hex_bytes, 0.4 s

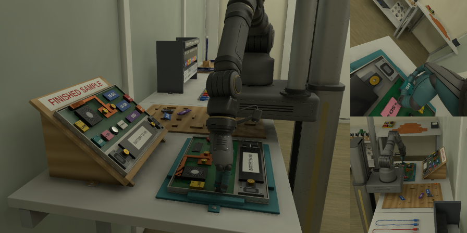R 103 331 562, 4 98 18, -21 18 -96, 11, tips 16 22 91, 15 54 92, 6 38 53. Base. Camera 1124, 0 30 95, 100 1 0

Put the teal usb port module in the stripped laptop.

8028118638027F87F8FFF800800800800800800800800800800800800
